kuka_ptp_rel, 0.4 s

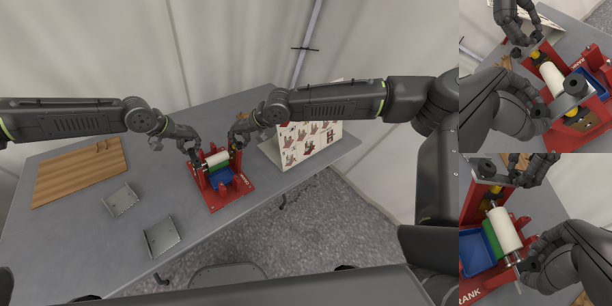R joints 109 42 -118 109 91 -36 12, 506 -77 927, 0 -2 -100, 56 83 -2, 18, tips 13 24 104, 19 54 104, 4 55 104, -8 34 51, -18 33 46. L joints 111 45 -120 110 102 -35 -5, 492 92 927, -1 1 -100, -45 89 1, 17, tips 15 -25 104, 20 -54 105, 4 -55 105, -8 -34 50, -17 -33 46. Torso joints 668. Base. Camera 130 -7 1334, 64 -6 -77, -9 -100 0

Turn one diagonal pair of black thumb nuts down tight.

R: PTP_REL {A1 -2.71, A2 -8.39, A3 5.18, A4 4.53, A5 -18.75, A6 -32.48, A7 59.90}
R: GRIP(3.0)
R: SET_thumb({thumb_x -0.4, thumb_y -3.5, thumb_z 2.6})
R: SET_index({index_x 0.5, index_y 1.0, index_z 1.0})
R: SET_ring({ring_x 0.1, ring_y 0.9, ring_z -2.0})
R: SET_little({little_x -0.3, little_y 1.5, little_z -2.7})
L: PTP_REL {A1 -10.09, A2 -7.48, A3 12.38, A4 -17.65, A5 17.06, A6 -27.50, A7 -47.64}
L: GRIP(2.8)
L: SET_thumb({thumb_x -2.7, thumb_y 5.5, thumb_z 3.3})
L: SET_index({index_x 1.0, index_y -3.3, index_z 0.9})
L: SET_middle({middle_x 0.7, middle_y -5.1, middle_z 1.7})
L: SET_ring({ring_x -0.9, ring_y -0.8, ring_z -2.8})
L: SET_little({little_x -0.3, little_y -1.1, little_z -1.6})
